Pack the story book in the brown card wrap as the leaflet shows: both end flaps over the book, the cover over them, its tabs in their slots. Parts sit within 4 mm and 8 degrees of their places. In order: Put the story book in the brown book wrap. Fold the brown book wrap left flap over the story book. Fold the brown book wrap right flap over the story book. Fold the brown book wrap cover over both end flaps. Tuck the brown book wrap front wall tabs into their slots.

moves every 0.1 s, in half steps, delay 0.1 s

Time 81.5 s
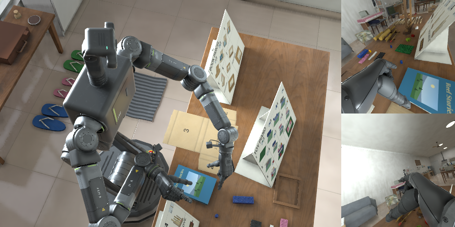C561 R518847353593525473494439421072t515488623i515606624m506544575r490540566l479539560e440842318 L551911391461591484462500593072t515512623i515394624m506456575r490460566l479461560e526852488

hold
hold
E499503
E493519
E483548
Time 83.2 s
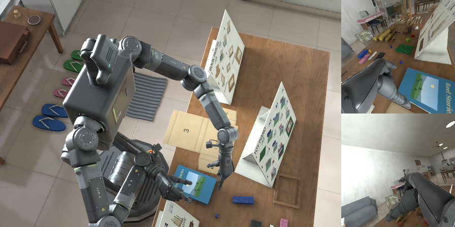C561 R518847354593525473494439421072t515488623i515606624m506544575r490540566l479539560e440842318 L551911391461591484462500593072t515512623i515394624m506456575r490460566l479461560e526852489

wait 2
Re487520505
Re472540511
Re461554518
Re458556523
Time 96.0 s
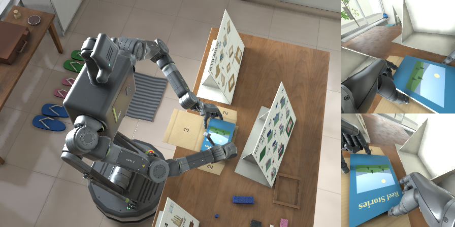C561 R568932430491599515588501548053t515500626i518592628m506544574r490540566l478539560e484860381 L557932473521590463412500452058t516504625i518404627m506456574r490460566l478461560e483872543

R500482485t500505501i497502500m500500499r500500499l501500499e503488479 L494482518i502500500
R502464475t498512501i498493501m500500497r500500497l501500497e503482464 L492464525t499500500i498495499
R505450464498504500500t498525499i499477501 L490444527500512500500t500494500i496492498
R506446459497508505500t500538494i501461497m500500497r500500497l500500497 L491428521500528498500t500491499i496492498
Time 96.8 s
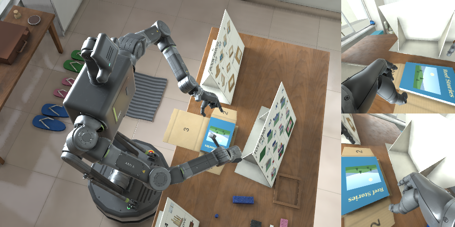C561 R570918419488599512591506541046t516507625i515592627m506544574r490540565l479539559e486853369 L553915478513590458403502475049t516492620i516400626m506456574r490460566l478461560e485856558

R502446450494514508500t500510483i500492490 L484446485499542496500t501489489
R500446449494514508500t501510486i501489484 L481452482499542496500t500496499i500506501r500500499
R494452450491516506500t500509491i501490486 L482458478499542496500t499503501i499498499r500500499
R492456451491516506500t500502497i501491492 L481462474500542498500t500499499i499501499r500499500
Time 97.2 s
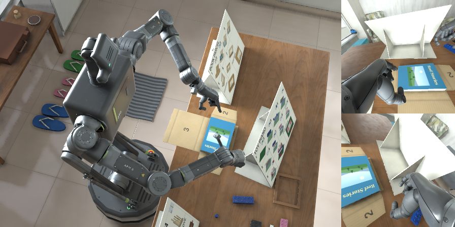C561 R571907409485599509594511531030t517517608i516579612m506544574r490540566l479539559e486847362 L550905475502590456400504503035t516482609i516406627m506456574r490460566l478461560e488843564

R488462453493514506500t500503499i500497498 L483468471500540498500t500499497i499502498r500500501
R486466454495514503500i500498499e494476467 L483470471499540496500
R483472455494514501500t501511497i502490496m500500498r500501498l500500499 L483474471499540496500t500497499i500503498
R481474455494514501500t500501500i500498500m500499500r500500501l500500501 L481474472499542496500i501506490
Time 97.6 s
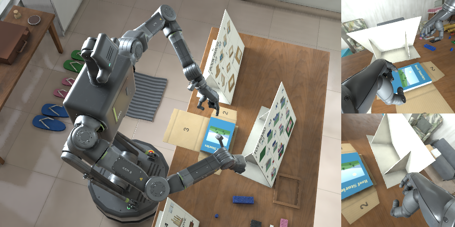C561 R570901400483598506597515520023t516521606i516574607m506544574r490540566l479539559e485843355 L547899470492590457405506530034t516482607i515410626m506456574r490460567l478461560e492836565

R478476454494514501500t500505499i501493499m500500499r500500499l500500499 L480476470499542496500t501497500i501511483
R476478452496514501500t500495501i499504502m500500501r500500501l500500501 L480480470499542496500i501510484
R471480450496512499500t500497501 L481482472499540496500i501509491
R468480448496512499500 L483484471499542496500t500494498i500506501m500500499r500500498l501500499
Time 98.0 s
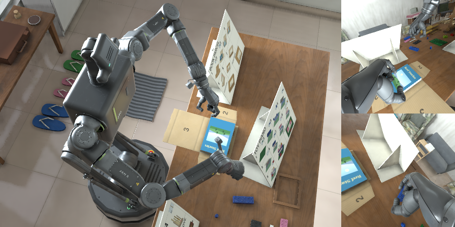C561 R566897391484599504598516511018t517524606i517569607m506544574r490540565l478539559e482840348 L544895464483590460417509555024t517479607i516422609m506456574r490460567l478461560e496833564

R466480445495512497500 L481484474501542496500t500503500i500498500m500500501r500500499l501500500
R464480445495512497500 L484486475501542496500t500501500i500502499m500500501
R461480442497510497500 L483486480499540496500r500500501
R460480440497510497500e455486453 L483488482499542494500
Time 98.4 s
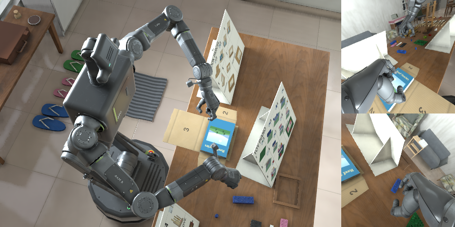C561 R560893380486599502599514502021t517522607i517572607m506544574r490540566l478539560e476839339 L541893460475591466435510575023t517479606i516426608m506456575r490460566l479461559e500833561

R461480442497508495500 L484488485499542494500
R461480444497508495500 L484486485499542494500
R467480451499506494500 L485488491501540496500
R473484457499504496500 L486488493501540496500e523508476
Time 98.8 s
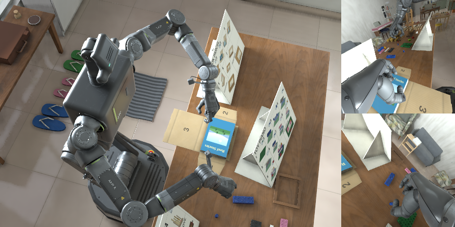C561 R554889368490599501599510496021t517522607i517572607m506544574r490540566l478539560e467837330 L538891457470591473459513590021t517478606i517428608m506456575r490460566l479461560e503836558

R481488474500502498500 L491490496499530496500
hold
hold
hold
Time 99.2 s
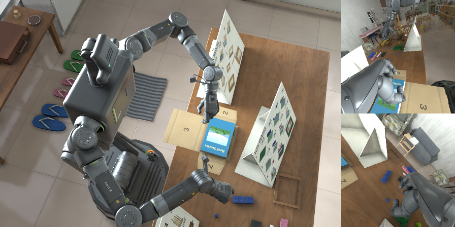C561 R551888364491600501599509495021t517522607i517572607m506544574r490540566l478539560e462836326 L537890457467592478474514596021t517478606i517428608m506456575r490460566l479461560e506838555

hold
hold
L496500499
hold
hold
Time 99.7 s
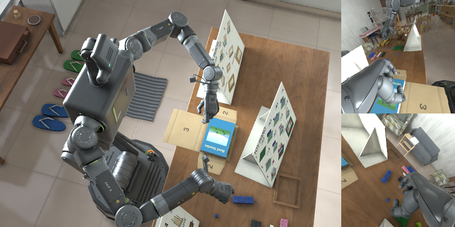C561 R551888364491600501599509495021t517522607i517572607m506544574r490540566l478539560e462836326 L536890457467592478474514596021t517478606i517428608m506456575r490460566l479461560e506838555

hold
B500501499
R498498499 B500506496
B500513491
B500522484
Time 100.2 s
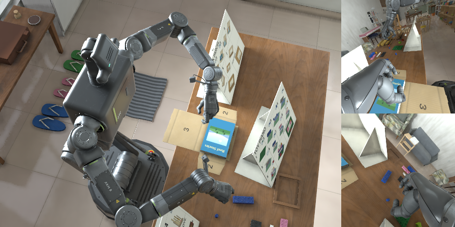C561 R551888364491600501599509494021t517522607i517572607m506544574r490540566l478539560e462836326 L536890457467592478475514596021t517478606i517428608m506456575r490460566l479461560e507838555

B500530478
B500538473
B500545469
B500551464
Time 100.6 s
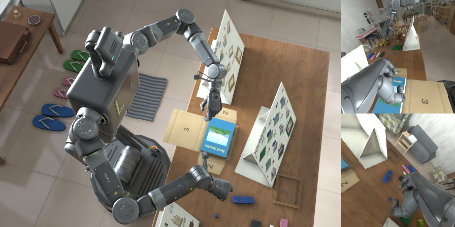C561 R550888368491600501599509489021t517522607i517572607m506544574r490540566l478539560e459836336 L541890461466592480480514597021t517478606i517428608m506456575r490460566l479461560e517838562

B501556460
B501559457
B501563455
B501565453
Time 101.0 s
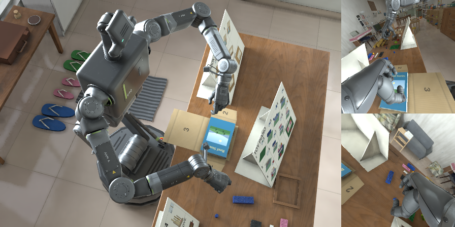C561 R549888376491600502597509478021t517522607i517572607m506544574r490540566l478539560e455836354 L550890471464592484491514599021t517478606i517428608m506456575r490460566l479461560e538838572

B502566453
B502567452
B502566453
B501563455
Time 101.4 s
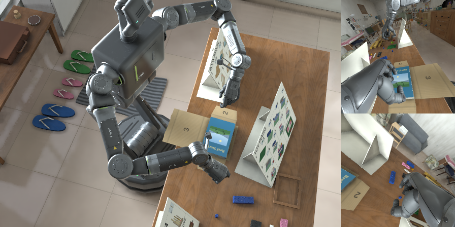C561 R549888386492600503594509467021t517522607i517572607m506544574r490540566l478539560e453836378 L561890479463592488503514599021t517478606i517428608m506456575r490460566l479461560e564838582

B501560458
B501555460
B501550464
B500545467
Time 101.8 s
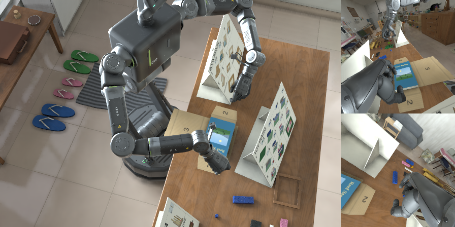C561 R551888397492600504588509454021t517522607i517572607m506544574r490540566l478539560e453836399 L576890487461592493516514598021t517478606i517428608m506456575r490460566l479461560e589838588

B500538473
B500531478
B500522484
B500514490
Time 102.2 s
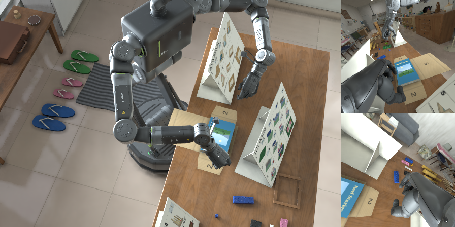C561 R552888402492600505584509447021t517522607i517572607m506544574r490540566l478539560e455836413 L584890491461592497524514596021t517478606i517428608m506456575r490460566l479461560e606838590

hold
hold
hold
R499538501 L497536500500500497500
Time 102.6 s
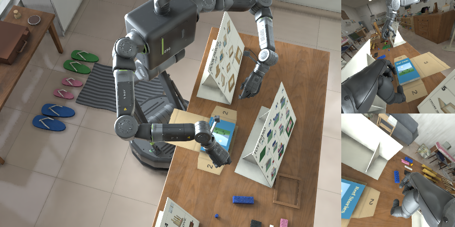C561 R552888403492600505583509445021t517522607i517572607m506544574r490540566l478539560e456836416 L586890491461592498526514596021t517478606i517428608m506456575r490460566l479461560e610838591

R501578501 L499576501497500494500
R500610503 L496604501497500491500
R499608499 L496602499496500490500
R494608497 L494602497497500489500
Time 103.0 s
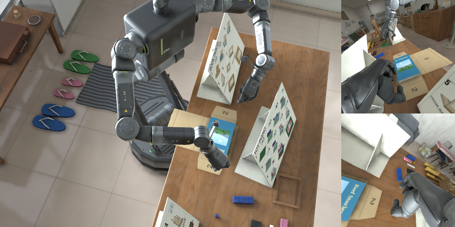C561 R552898403492600505583509445021t517522607i517572607m506544574r490540566l478539560e457842418 L586899491463593497526514595021t517478606i517428608m506456575r490460566l479461560e608843590

R492608497499498499500e511540520 L493602499497498489500
R493606499 L494600500496498490500
R494604500 L496598501497500491500e480542483
R496596501 L496590501497500494500
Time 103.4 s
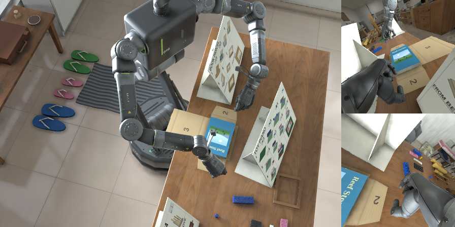C561 R552922402492600505584509446021t517522607i517572607m506544574r490540566l478539560e459850422 L585922490470595495527513595021t517478606i517428608m506456575r490460566l479461560e605851586

R496580501 L496574501499500496500
R497546500 L496542501
R497516500 L499514501500500497500
hold
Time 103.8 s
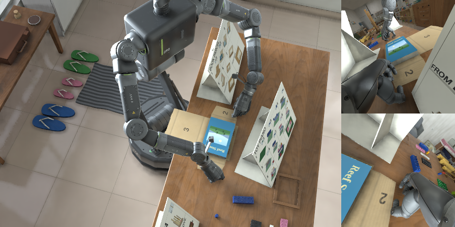C561 R551938402492600505584509446021t517522607i517572607m506544574r490540566l478539560e462857426 L585937490472596494527514595021t517478606i517428608m506456575r490460566l479461560e601859583

L499498501
hold
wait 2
L500496500
hold
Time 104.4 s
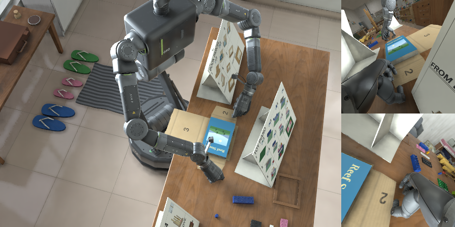C561 R551938402492600505584509446021t517522607i517572607m506544574r490540566l478539560e462857426 L585937490473596495528513595021t517478606i517428608m506456575r490460566l479461560e601859583

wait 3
R500500503 L497500500
R501504504 L497504497
R501506504 L497506497
R501506504 L497506497
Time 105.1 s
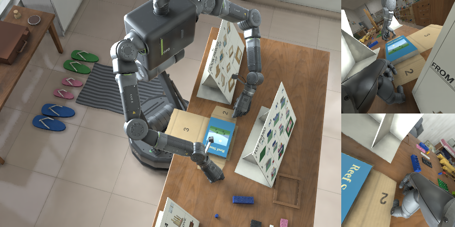C561 R551938403493600505584509446021t517522607i517572607m506544574r490540566l478539560e463857427 L585938490473596494528513595021t517478606i517428608m506456575r490460566l479461560e601859583

R500504503 L497504500
R497504503 L496504501
R496504501500502500500i500501501
L497500500
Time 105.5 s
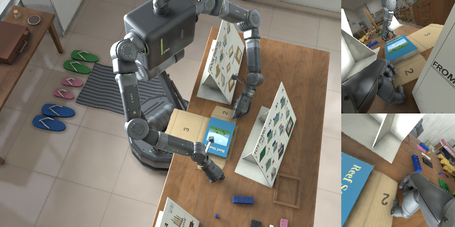C561 R552939403493600504584508446021t517522607i517572607m506544574r490540566l478539560e463858427 L585938490473596494527513595021t517478606i517428608m506456575r490460566l479461560e601860582

R499502504 L497500497
R499502507 L496500496t500501501
R501504510i500502501 L496500493
R500504511 L496500493
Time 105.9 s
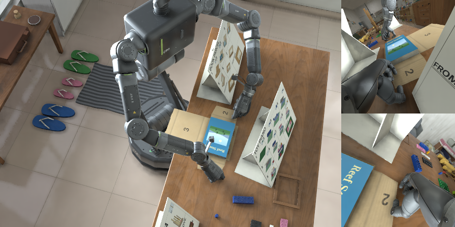C561 R552939403493600504583508445021t517522607i517572607m506544574r490540566l478539560e463858427 L585938489473596495528513595021t517478606i517428608m506456575r490460566l479461560e601860582

R500502511 L494500491
R500502511 L494500491t499500501
Ri499501502 L496500493497500500500
L494500494t499499501
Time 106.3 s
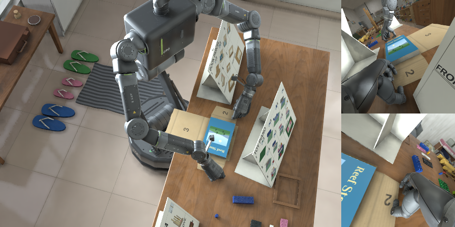C561 R552939405493600504583508445022t517522607i517573607m506544574r490540566l478539560e463859427 L585938488473596495527513595023t517480607i517428608m506456575r490460566l479461560e601860581

Lt499498500
Ri500500501
Lt499497500
R500502506 L496498496t499496500
R500496506i500500501 L496492496t499496499
R501488507i500499501 L496486496t499495499
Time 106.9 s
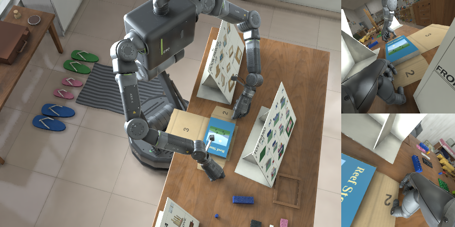C561 R552939405493600504583508445022t517521607i516573608m506544574r490540566l478539560e463859427 L585938488473596494527513595024t516481607i517428608m506456575r490460566l479461560e601860581

R503480509i500499500 L496478493
R503472511i500498499 L496470490t500494498
R504468516501498499500 L495464486
R507466521 L492462480
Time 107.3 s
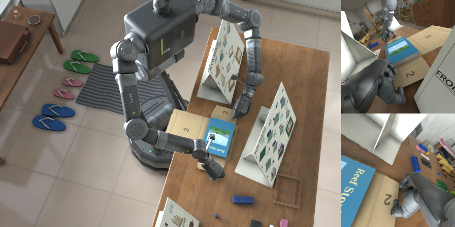C561 R552936405492600504583509445023t517521607i516575609m506544574r490540566l478539560e462858427 L584935488473596494527513595024t516481608i517428608m506456575r490460566l479461560e602859582

R510466527i501496498 L489464474t500493498
R514470534 L486466469t500492497
R515476538i501495498 L483472466
R510480527 L488476476t499492498
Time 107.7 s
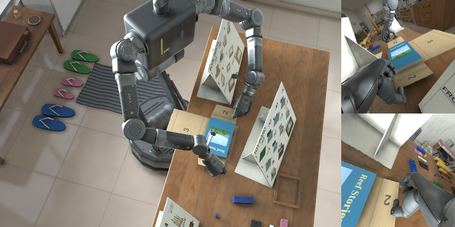C561 R553929408493600504583508445023t517521607i516574608m506544574r490540566l478539560e461856425 L584929485473596494527513595023t517480606i517428608m506456575r490460566l479461560e603856581

R499476499 L499476501t500502501
R490478482504502501500t499494500i499505499 L500478508497500500500t499510503i499494500
R485488481514508503500t498489508i498512509 L486484491493500501500t499516509i499489507
R486498483523514503500t499486514i498517518 L471492470490500504500t499516514i499485515
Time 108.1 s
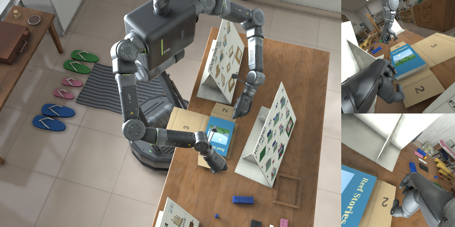C561 R554925410493600506583509445022t516520607i517571607m506544574r490540566l478539560e460855424 L583924482473596493527514595021t516477606i516427608m506456575r490460566l479461560e604855580

R487502481527518502500t500489514i499513515 L465496459489500503500t499513515i499491514
R489500483527516502500t500494508 L467496457489502503500i500497507
R489498486525516503500 L467494457489502503500t500503504i500499502e490516470
R489498486525514503500 L467494460487500504500
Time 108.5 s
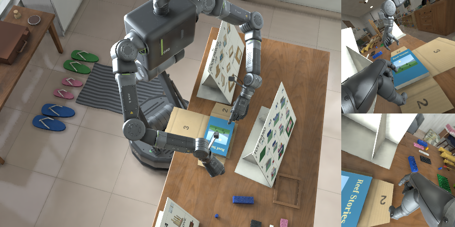C561 R552926407492597523577521439046t516505622i515589624m506544574r490540566l478539560e461854424 L577923475471595487528521594046t515495623i515412623m506456575r490460566l479461560e603859576

R490500487525514503500t499499501 L465494459486500503500
R490502487527514502500t500498500 L467496460487500501500
R494502491527514502500t500499500 L467494457489502503500
R496506493527512502500 L465496459489502503500
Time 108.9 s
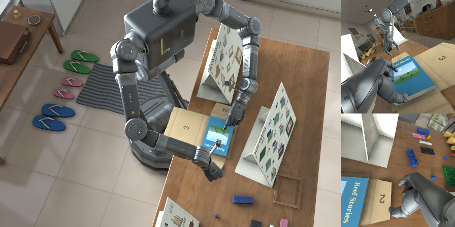C561 R550926405492591540570533437047t515505623i515589624m506544574r490540566l478539560e464853424 L571923466470593479528530591047t515495624i515411624m506456575r490460566l479461560e600862571

R497508497527512502500 L467496457487502504500
R497512500528512500500 L468496461489500503500
R499516507528510500500 L472494463489500503500
R500516508523508500500 L476500473490500501500
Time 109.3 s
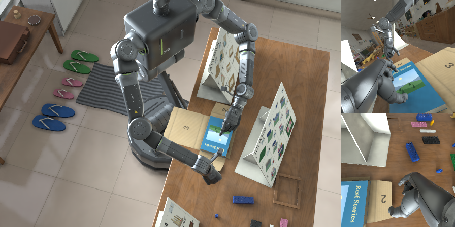C561 R550927404494582557564546439047t515505623i515589624m506544574r490540566l478539560e469854426 L565922457467590472528537589047t515496623i515411624m506456575r490460566l479461560e596867565

L486510486
L496520499
R499498501500500500500 L499522501500500500500
L500518503t499500500
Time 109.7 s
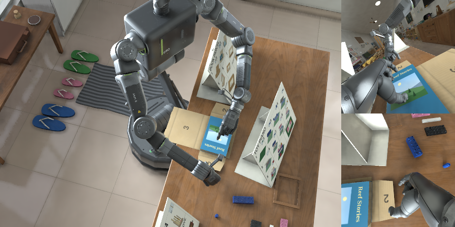C561 R550929406496576565562553442047t515505623i515589624m506544574r490540566l478539560e473855428 L563924453467589469528541587047t515495623i515411624m506456575r490460566l479461560e593870563

L497518503t498501500
Lt497502500
Lt495504500
hold
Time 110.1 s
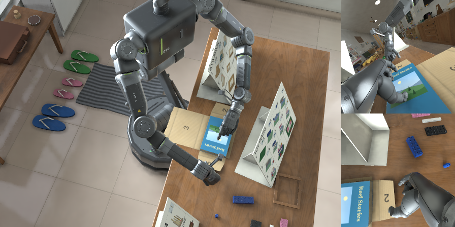C561 R550929406496576565562553442047t515505623i515589624m506544574r490540566l478539560e473855428 L563924453467589469528540587044t517493623i515411624m506456575r490460566l479461560e593870562

R499498501 Lt494505500
R499498504 L496512504t494505500
R497500508 L497510508
R498500510500498503500 L498510510t494506500
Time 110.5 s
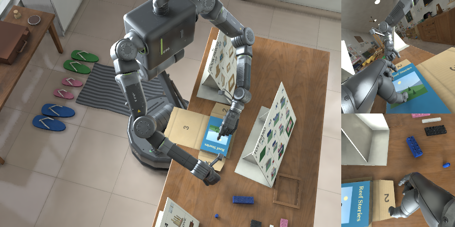C561 R550929406496576565562553442047t515505623i515589624m506544574r490540566l478539560e473855428 L563924453467589470528540587045t517494623i515411624m506456575r490460566l479461560e593870562

R497500511 L500510514t494507500
R500496511 L501510516t494508500
R497498511 L501510516t494510499
L501508513t494512499
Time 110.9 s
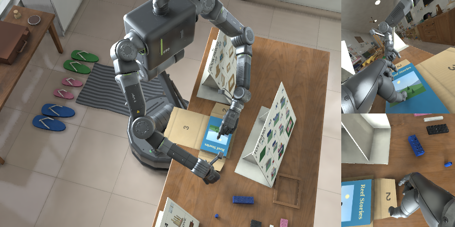C561 R549929408495576565562554442047t515505623i515589624m506544574r490540566l478539560e471856428 L563925455467589469528541587041t515490623i515411624m506456575r490460566l479461560e593870564

Lt495515498
Lt497516498
Lt498516498
hold
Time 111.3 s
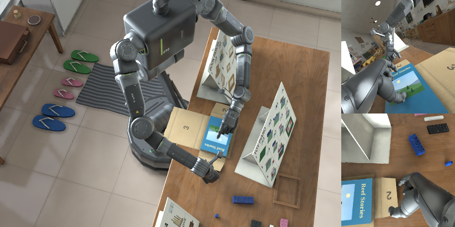C561 R549929409495576565562554442047t515505623i515589624m506544574r490540566l478539560e471856427 L563924455467589469528541587042t512491623i515411624m506456575r490460566l479461560e593871564

L500510508t499513499
R500498503 Lt499511499e501500501
R501498504e499494496
R501498504 Lt500510498
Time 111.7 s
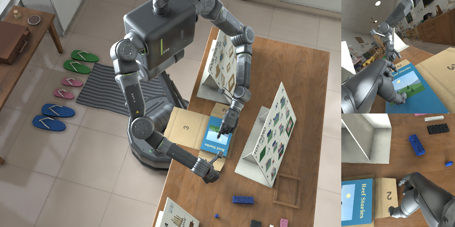C561 R549929409495576565562554442047t515505623i515589624m506544574r490540566l478539560e471856427 L563924455467589468528541587044t513493622i515411624m506456575r490460566l479461560e593870564

Lt500510498
Lt500509498
Lt500509499
Lt500508499
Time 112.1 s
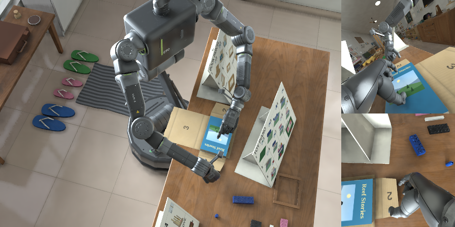C561 R549929409495576565562554442047t515505623i515589624m506544574r490540566l478539560e471855427 L563925456467589469528541587043t513492620i515411624m506456575r490460566l479461560e594870564

R497488503
R493470507499498499500 L499502507t501508499
R488464522
R484476546 L499498504t501509500
R485496568 L499498504
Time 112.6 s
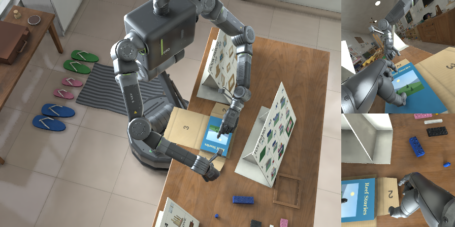C561 R549925411495576564562553442047t515505623i515589624m506544574r490540566l478539560e466854425 L563925456467589469528541587046t514494620i515411624m506456575r490460566l479461560e594870565

R491506573 L499496504t501507500
R498510572501500499500
R503510567 L500496503t501505499
R505510557 L500496503
